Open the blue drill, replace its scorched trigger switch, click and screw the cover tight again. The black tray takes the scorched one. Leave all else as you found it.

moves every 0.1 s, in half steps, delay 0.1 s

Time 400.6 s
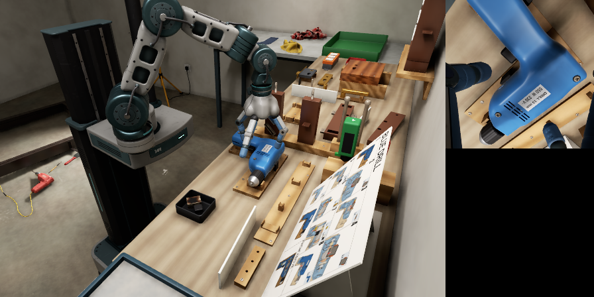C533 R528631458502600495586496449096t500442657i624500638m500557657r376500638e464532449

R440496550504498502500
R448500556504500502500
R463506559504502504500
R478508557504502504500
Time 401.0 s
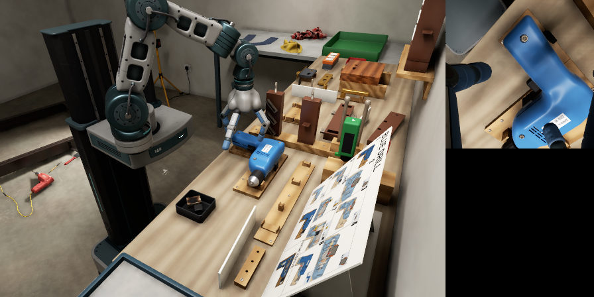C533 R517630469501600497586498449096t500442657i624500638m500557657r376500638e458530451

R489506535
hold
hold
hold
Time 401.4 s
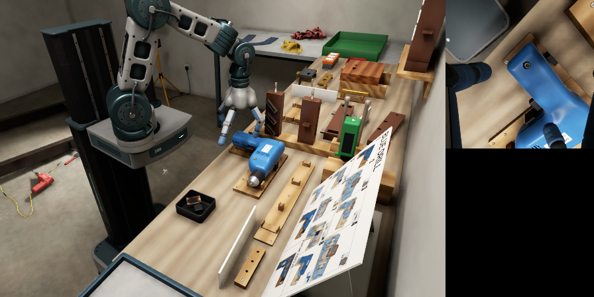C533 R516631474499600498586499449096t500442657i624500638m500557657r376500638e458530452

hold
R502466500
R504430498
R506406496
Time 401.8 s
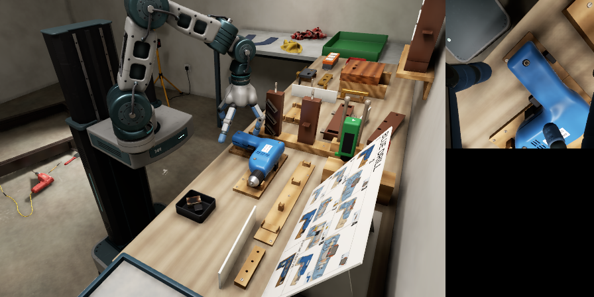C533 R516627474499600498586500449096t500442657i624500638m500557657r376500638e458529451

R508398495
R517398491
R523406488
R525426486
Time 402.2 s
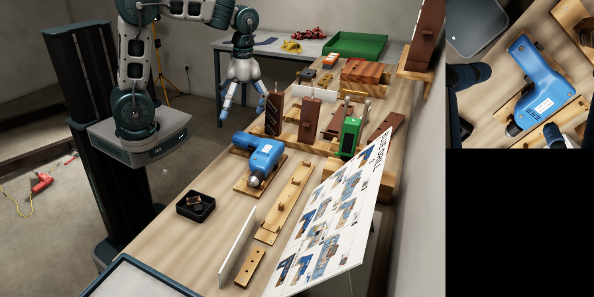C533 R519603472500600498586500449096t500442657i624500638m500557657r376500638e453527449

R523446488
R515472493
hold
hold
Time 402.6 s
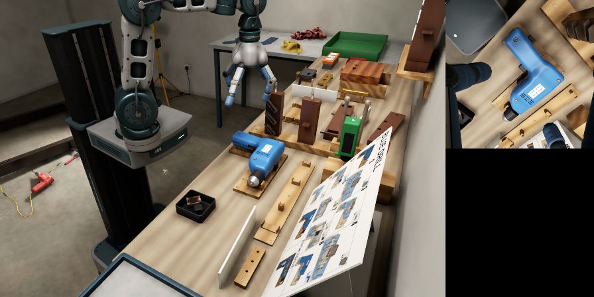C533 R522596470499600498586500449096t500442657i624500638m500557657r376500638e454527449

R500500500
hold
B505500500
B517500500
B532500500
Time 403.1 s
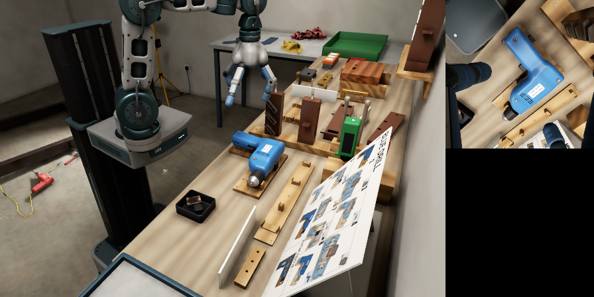C533 R523596470499600498586499449096t500442657i624500638m500557657r376500638e457527447

B541500499
B540500499
B530500500
hold
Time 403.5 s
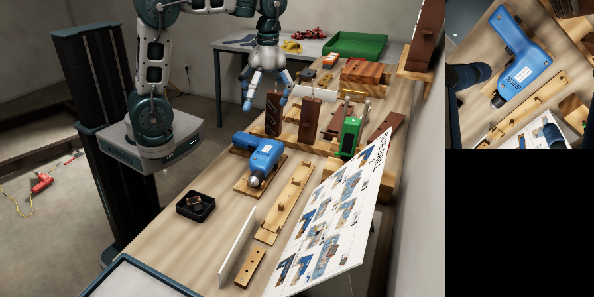C533 R537596459499600498586500449096t500442657i624500638m500557657r376500638e470527437

hold
hold
hold
hold
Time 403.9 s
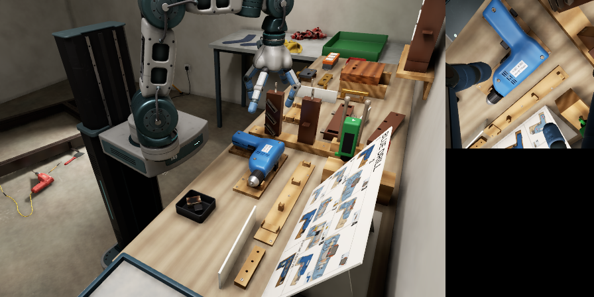C533 R537596458499600498586500449096t500442657i624500638m500557657r376500638e470527437

hold
hold
hold
R535504485497500486500
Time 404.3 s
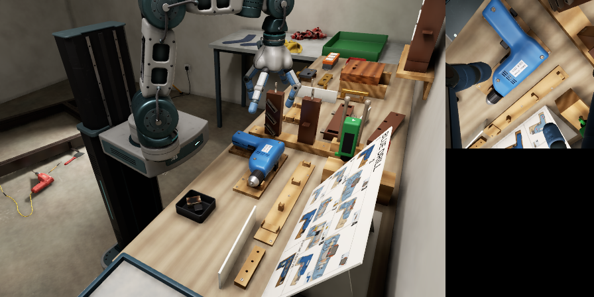C533 R538596458499600498586500449096t500442657i624500638m500557657r376500638e470527437

R571510467494498471500
R592514455491498461500
R596514451491498457500
R583510458491498457500
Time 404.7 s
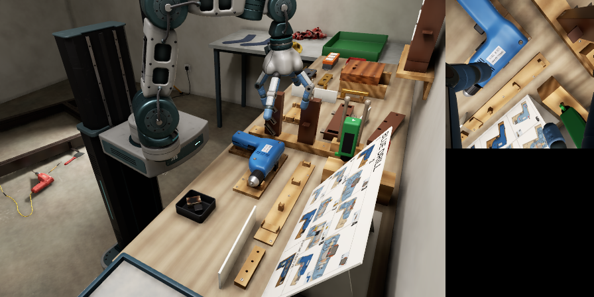C533 R553598451519598494585480450096t500442657i624500638m500557657r376500638e471527437

R565508467491498463500
R537504483494498477500
hold
hold
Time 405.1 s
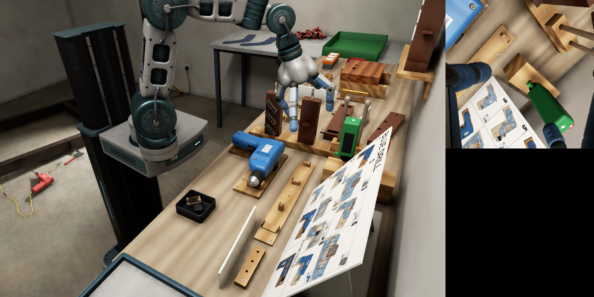C533 R564600446538592490580462453096t500442657i624500638m500557657r376500638e471527437

hold
Rt500500501
Rt500495502i496500504m500506502r504500504
Rt500483503i487500510m500517503r514500511
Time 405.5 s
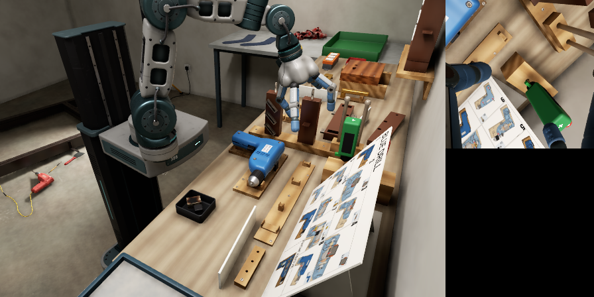C533 R564600446539592490579461453098t500441658i623500639m500559658r377500638e471527437

Rt500475502i477500516m500528502r524500517
Rt500471498i474500515m500529498r526500515
Ri481500510m500521497r519500510
hold
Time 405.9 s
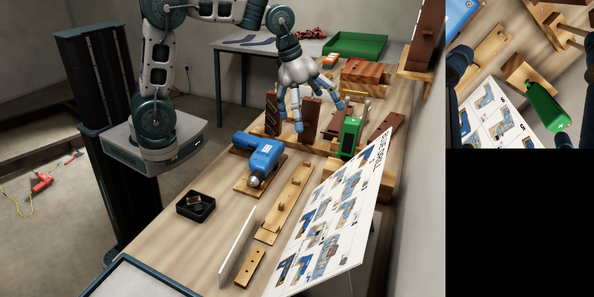C533 R564600446539592490579461453160t500410658i598500656m500589658r402500656e471527437

Rm500504499
hold
R506498496t500506500i493500500m500494500r507500500
R536490479501500508500t500512500i487500500m500488500r512500500
R571484461505500516500t500512500i488500500m500488500r512500500
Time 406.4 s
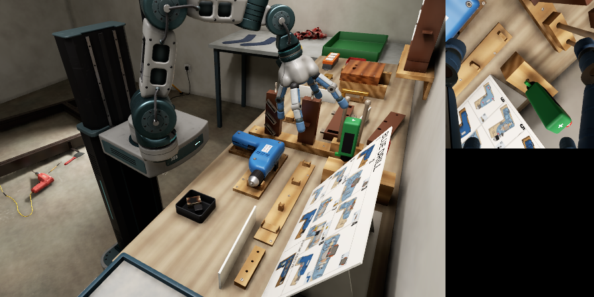C533 R565599445538592490580462453160t500411658i590500658m500590658r410500658e474528437

R598480449506500523500t500511500i488500500m500489500r511500500
R604478446506500527500t500512500i488500500m500489500r511500500
R590480453506500525500t500511500i488500500m500489500r511500500
R569486463504502522500t500511500i489500500m500489500r511500500
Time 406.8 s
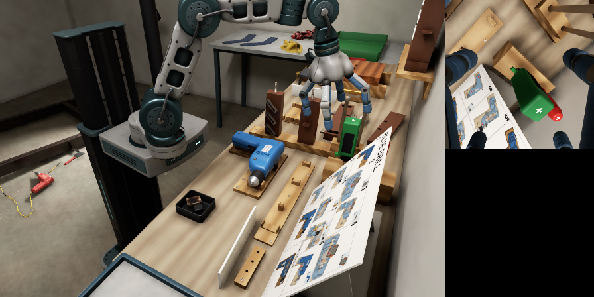C533 R584595434522597494585478452130t500427658i575500658m500576658r424500658e502536438

R536492481503502512500t500511500i488500500m500489500r511500500
R512498497t500511500i488500500m500489500r511500500
Rt500511500i488500500m500489500r511500500
Rt500512500i488500500m500489500r511500500
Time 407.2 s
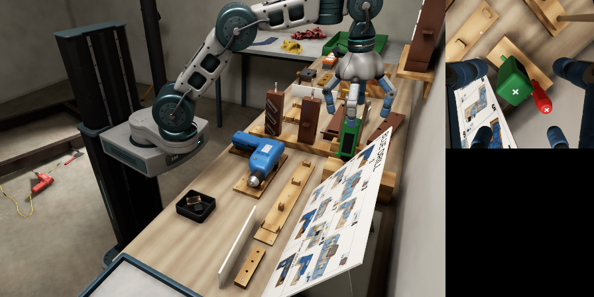C533 R591594431514599497586487450106t500439658i563500658m500564658r436500658e511540439

Rt500505500i490500500m500488500r511500500
Rt500505500i495500500m500495500r505500500
Ri497500500m500495500r505500500
Rt500507498i491500498m500491498r509500498
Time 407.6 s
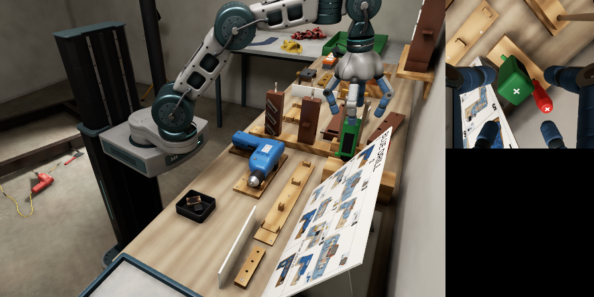C533 R591594431514599496586486450084t500449658i551500658m500552658r447500658e511540440

R502508500500500504500t500505500i495500500m500495500r505500500
R502516500502500506500t500505500i495500500m500495500r505500500
R502528500502500506500t500504501i496500501m500496501r504500501
R500534498502500506500t500505500i495500500m500495500r505500500
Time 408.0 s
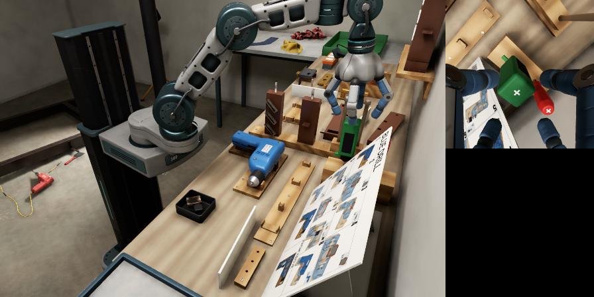C533 R591595431512599497586488451072t500455657i545500657m500546657r453500657e513541440

R500538500501500508500t500505500i495500500m500495500r505500500
R502542502503500508500t500505500i495500500m500495500r505500500
R500542500503500508500t500505500i495500500m500495500r505500500
R498540496503500508500t500505500i495500500m500495500r505500500e515532483
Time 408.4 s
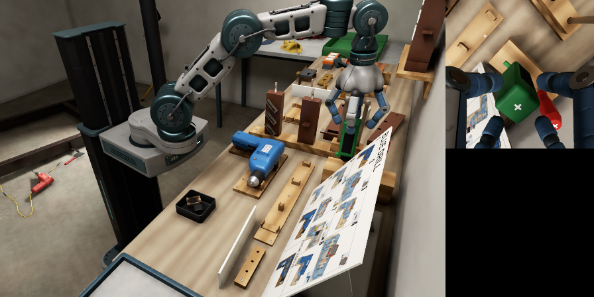C533 R591605431506600498587494450059t500462657i539500657m500540658r460500658e516547437

R502534500502498506500t500505500i495500500m500495500r505500500e515526489
R502530500502500506500t500505500i495500500m500495500r505500500e511520491
R498522500t500505500i495500500m500495500r505500500e508506495
R500518500502500502500t500505500i495500500m500495500r505500500e506498496
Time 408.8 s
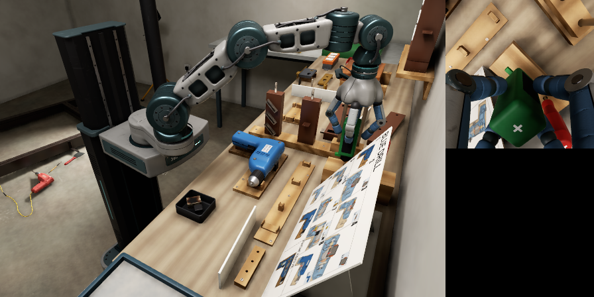C533 R591611431501600500587499451048t500467657i534500657m500535658r465500658e518550435

Rt500505500i495500500m500495500r505500500e504496498
Rt500505500i495500500m500495500r505500500
R498500500500500500500t500501500i495500500m500500499r505500500
Rt500508497i489500496m500488496r511500496
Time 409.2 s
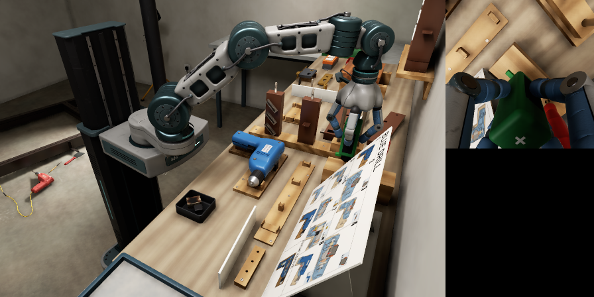C533 R591613431500600500587500450039t500472658i529500658m500530658r470500658e519550435

Rt500524487i466500480m500464480r534500480
Rt500536476i450500460m500448461r551500460
Rt500539472i446500452m500445453r554500453
R500496500
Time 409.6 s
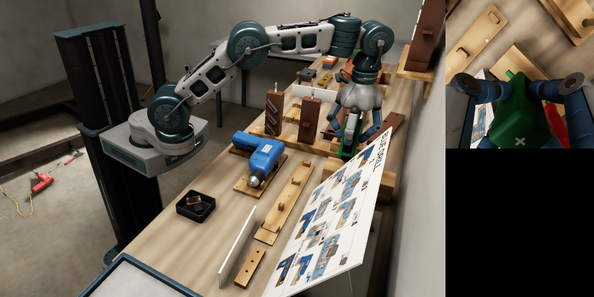C533 R591613431500600500587500450035t500475656i526500657m500528657r473500657e519550435

R500478500i447500453m500445453
R496458502500500498500t500538474
R481434507497500488500
R465420507495500480500
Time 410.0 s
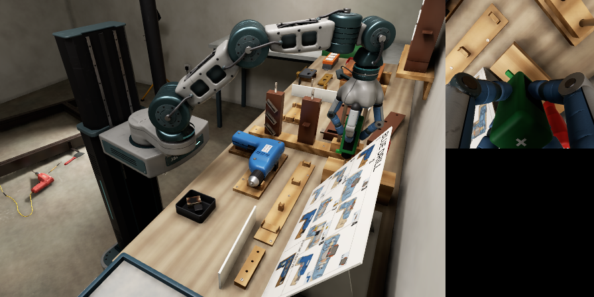C533 R591608431502600500587499450034t500475656i526500657m500528657r473500657e516546436

R469412506495500484500
R486420503
R489442511498500498500
R470462522
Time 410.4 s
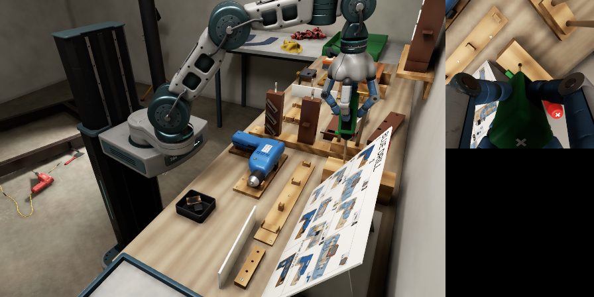C533 R586591432511599498586489451034t500475656i526500657m500528657r473500657e508537441

R431474541500500500500
R403484567502500504500
R388492582502500506500
R383496588501500508500
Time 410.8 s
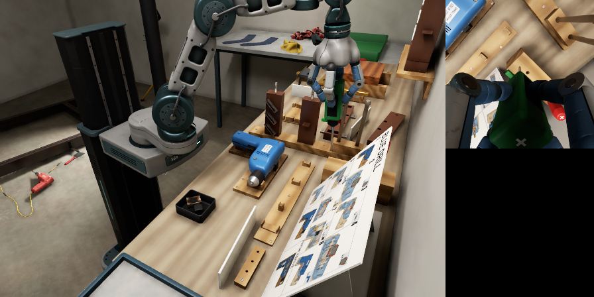C533 R571587443511599497586490451034t500475656i526500657m500528657r473500657e491530442

R383500588501500508500
R381500587503500508500
R381500587503500508500
R381500587503500510500
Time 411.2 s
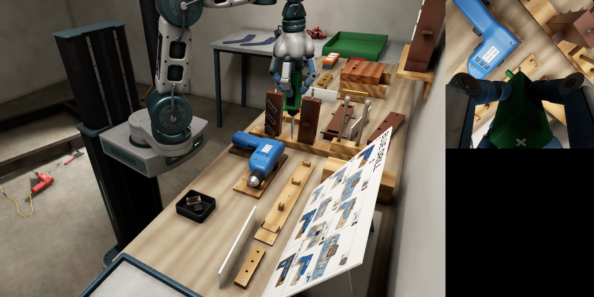C533 R547588461506600498587494451034t500475656i526500657m500528657r473500657e473526440

R385504588
R387506586503500508500
R402504573
R424504556502500506500
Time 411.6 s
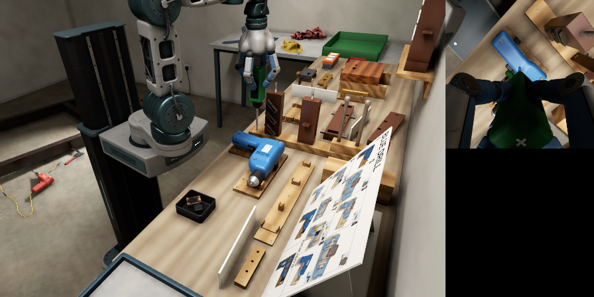C533 R523589479502600499587498450034t500475656i526500657m500528657r473500657e464525436

R459508533
R487508513
R500504502
R500500500
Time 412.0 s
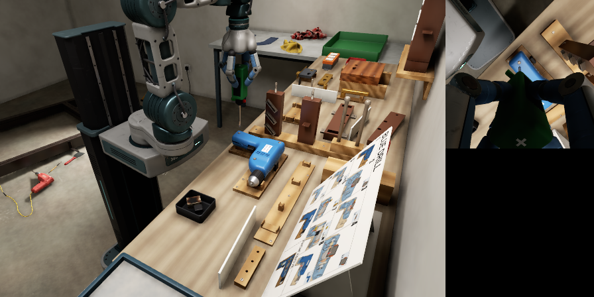C533 R516591484500600500587500450034t500475656i526500657m500528657r473500657e463525435

hold
hold
hold
R498502500
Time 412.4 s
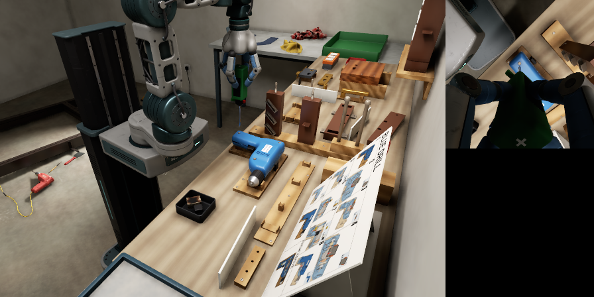C533 R516591484500600500587500450034t500475656i526500657m500528657r473500657e463525435

R496510502502500498500
R496518502
R498522502
R498526500
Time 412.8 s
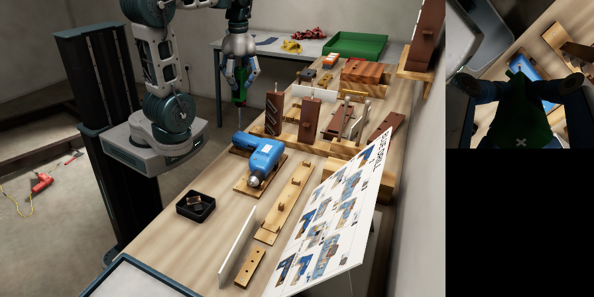C533 R515594485501600501587500450034t500475656i526500657m500528657r473500657e463525435

R500526500
R500522500
R498520500t500537475i447501452m500445452r553501453
Rt500538473i447500453m500446453r553500454
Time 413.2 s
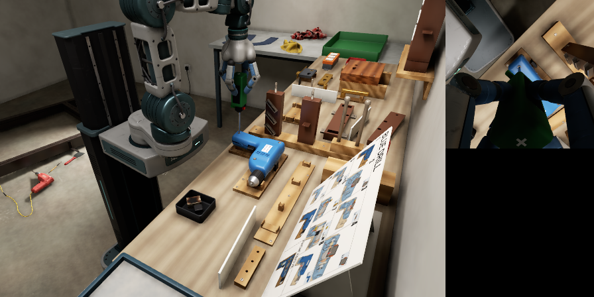C533 R515597485501600501587500450034t500475656i526500657m500528657r473500657e463525435

R500518498
R500516498
hold
hold
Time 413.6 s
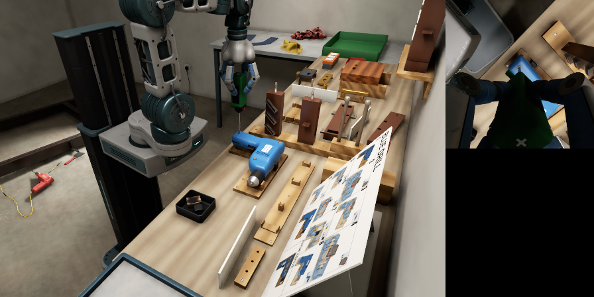C533 R515598485501600501586499448034t500475656i526500657m500528657r473500657e463525434

R500516500
hold
hold
R500514500
hold
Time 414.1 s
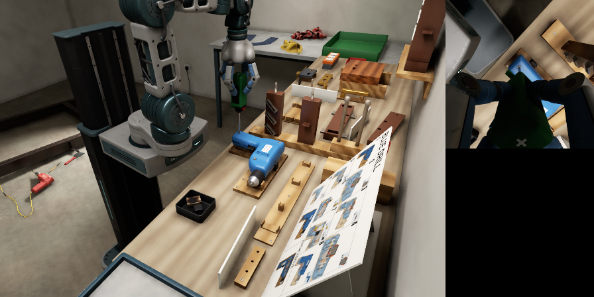C533 R515598485501600501585499447034t500475656i526500657m500528657r473500657e463525435

R500516500
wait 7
R500512500
R500498500
R500480500
R498464500
R498450500
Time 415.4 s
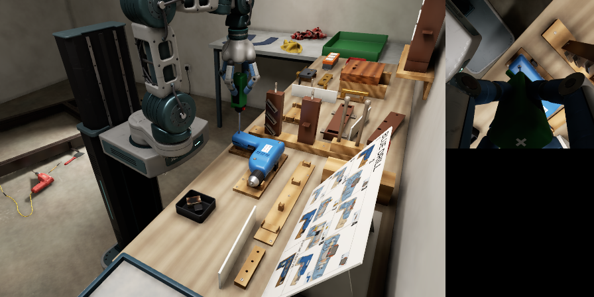C533 R515597485500600500585500447034t500475656i526500657m500528657r473500657e463526435

R498448500
hold
hold
hold
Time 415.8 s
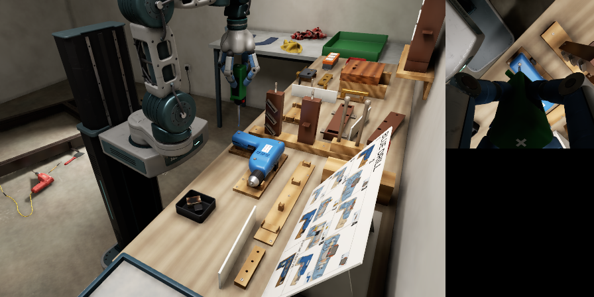C533 R515591485501600501586500450034t500475656i526500657m500528657r473500657e462525434

R498498500500498500500
R500502500
R500512500498500500500
R498520500
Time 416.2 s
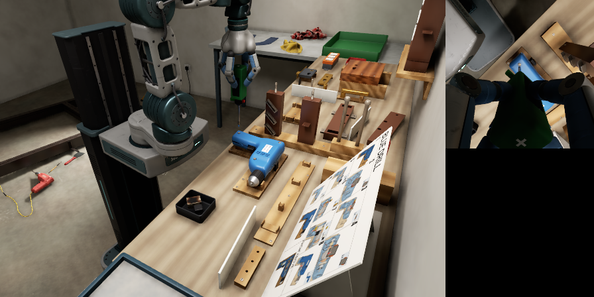C533 R515591485501600501587500451034t500475656i526500657m500528657r473500657e462525434

R498524500
R500526500
R500526500
R500522500
